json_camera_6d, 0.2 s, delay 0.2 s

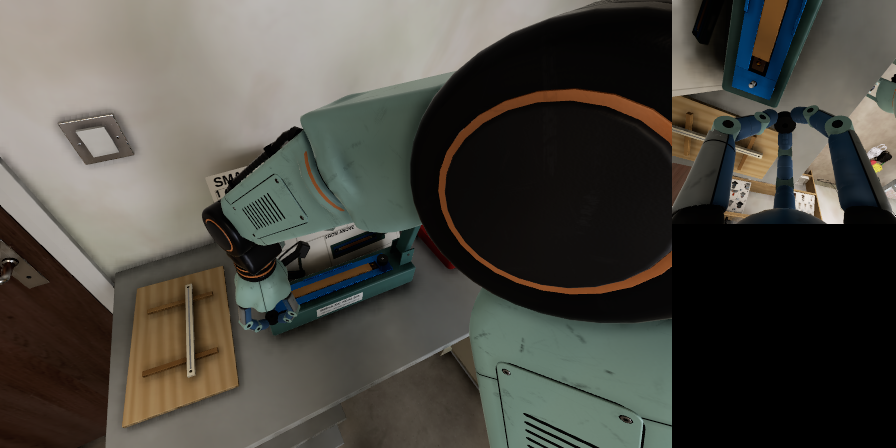R -120 170 573, 0 70 71, 28 68 -68, 19, tips 0 -17 146, 17 8 147, -15 10 147. Base. Camera 635, 0 -71 -71
{"arm": {"position": [-0.120, 0.170, 0.573], "rotation": [0.961, -0.195, 0.195, 0.276, 0.682, -0.677], "gripper": 0.019, "thumb": [0.000, -0.017, 0.146], "index": [0.017, 0.008, 0.147], "middle": [-0.015, 0.010, 0.147]}, "base": [0.000, 0.000, 0.000]}

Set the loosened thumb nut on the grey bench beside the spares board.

{"arm": {"position": [-0.118, 0.232, 0.553], "rotation": [1.000, -0.004, 0.004, 0.006, 0.705, -0.709], "gripper": 0.004, "thumb": [0.000, -0.008, 0.142], "index": [0.003, 0.002, 0.140], "middle": [-0.004, 0.003, 0.141]}, "base": [0.000, 0.000, 0.000]}
